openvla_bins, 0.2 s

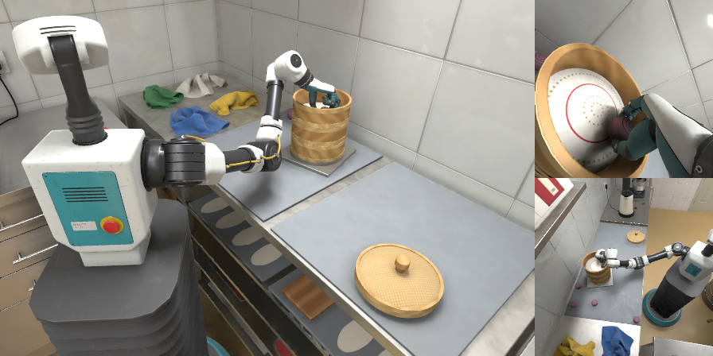R 202 -226 1263, 21 89 41, 92 -32 21, 37, tips 15 20 125, 24 71 125, 7 71 125, -10 42 58, -22 41 53. Base. Camera 759, 1 -82 -58

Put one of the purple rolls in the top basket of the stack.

128 129 129 128 128 128 98 128 124 128 129 131 128 128 130 128 128 128 128 128 128 128 128 128 128
